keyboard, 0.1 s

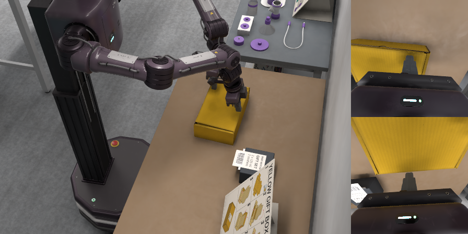R 176 1342 1238, 19 98 2, 29 -7 96, 0. L 88 1361 1387, -5 100 -8, 34 9 94, 0. Base. Camera 1456, -4 74 67, 100 6 0

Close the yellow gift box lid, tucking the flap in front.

L> r1 s1
